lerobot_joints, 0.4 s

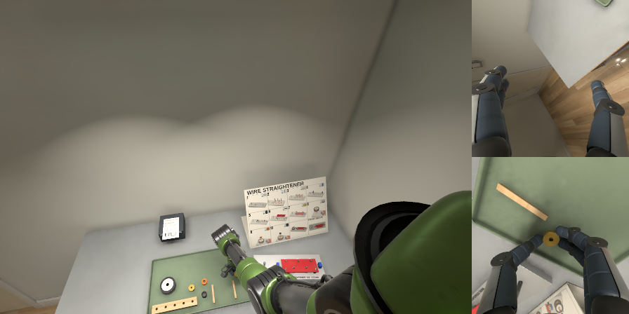R joints 3 20 45 -15 -102 -21, 472 -268 822, 0 0 -100, 94 34 0, 20, tips 0 -20 145, 12 17 147, -12 19 147. L joints 10 -25 138 0 -105 0, 401 277 1104, 73 12 -67, -66 -12 -74, 126, tips 0 75 145, 12 -74 147, -12 -74 147. Torso joints 821. Base. Camera 106 -44 1838, 67 -39 -63, -51 -86 0
{"right_j1.pos": 2.8, "right_j2.pos": 19.7, "right_j3.pos": 45.5, "right_j4.pos": -14.8, "right_j5.pos": -102.4, "right_j6.pos": -21.0, "right_grip.pos": 16, "right_thumb_x.pos": 0.0, "right_thumb_y.pos": -19.9, "right_thumb_z.pos": 145.4, "right_index_x.pos": 11.5, "right_index_y.pos": 16.6, "right_index_z.pos": 146.9, "right_middle_x.pos": -11.5, "right_middle_y.pos": 18.6, "right_middle_z.pos": 147.3, "left_j1.pos": 10.3, "left_j2.pos": -24.9, "left_j3.pos": 137.9, "left_j4.pos": 0.2, "left_j5.pos": -105.2, "left_j6.pos": -0.4, "left_grip.pos": 100, "left_thumb_x.pos": 0.0, "left_thumb_y.pos": 75.2, "left_thumb_z.pos": 145.4, "left_index_x.pos": 11.5, "left_index_y.pos": -74.1, "left_index_z.pos": 146.5, "left_middle_x.pos": -11.5, "left_middle_y.pos": -74.1, "left_middle_z.pos": 146.5, "t1.pos": 821.3, "forward.pos": 0.0, "left.pos": 0.0, "turn_left.pos": 0.0}

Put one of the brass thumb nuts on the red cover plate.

{"right_j1.pos": 2.8, "right_j2.pos": 19.8, "right_j3.pos": 45.4, "right_j4.pos": -14.8, "right_j5.pos": -102.4, "right_j6.pos": -21.0, "right_grip.pos": 3, "right_thumb_x.pos": 0.0, "right_thumb_y.pos": -11.7, "right_thumb_z.pos": 143.2, "right_index_x.pos": 11.5, "right_index_y.pos": 12.7, "right_index_z.pos": 145.6, "right_middle_x.pos": -11.5, "right_middle_y.pos": 12.6, "right_middle_z.pos": 145.3, "left_j1.pos": 10.3, "left_j2.pos": -24.9, "left_j3.pos": 137.9, "left_j4.pos": 0.2, "left_j5.pos": -105.2, "left_j6.pos": -0.4, "left_grip.pos": 100, "left_thumb_x.pos": 0.0, "left_thumb_y.pos": 75.2, "left_thumb_z.pos": 145.4, "left_index_x.pos": 11.5, "left_index_y.pos": -74.1, "left_index_z.pos": 146.5, "left_middle_x.pos": -11.5, "left_middle_y.pos": -74.1, "left_middle_z.pos": 146.5, "t1.pos": 821.3, "forward.pos": 0.0, "left.pos": -0.2, "turn_left.pos": 0.0}
